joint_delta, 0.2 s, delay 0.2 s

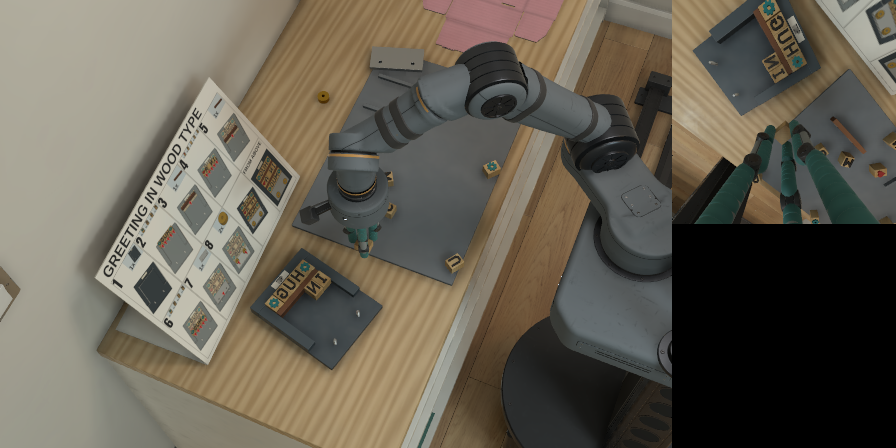R joints 40 -75 36 92 -16 61 111, 506 133 98, -1 0 -100, 100 -4 -1, 27. Torso joints 723. Base. Camera 142 825 1644, 24 -40 -88, -91 -41 -6

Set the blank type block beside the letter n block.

R342606607335479564621494 B500500500
